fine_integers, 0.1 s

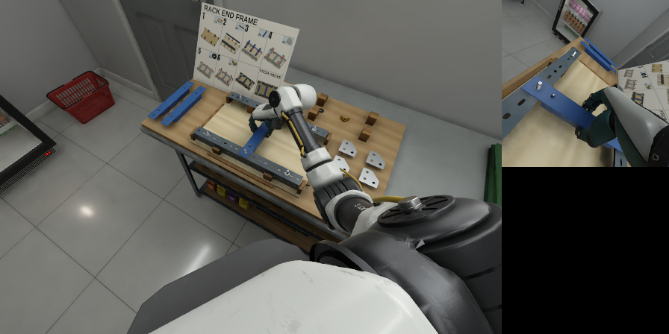R 539 -311 72, 2 1 -100, 83 55 2, 30, tips 15 24 124, 23 69 125, 6 69 125, -10 43 56, -22 41 51. Base. Head -26 57. Camera 55 -35 709, 48 -23 -84, -44 -90 0
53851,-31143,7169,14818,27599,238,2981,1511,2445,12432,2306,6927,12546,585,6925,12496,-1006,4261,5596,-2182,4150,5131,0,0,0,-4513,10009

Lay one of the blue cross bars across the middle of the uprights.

53875,-31207,6976,14804,27703,332,1487,1862,5841,11135,2182,5088,12013,541,5318,11875,-1053,4215,5634,-2114,4062,5217,-9,-3,-4,-4513,10007
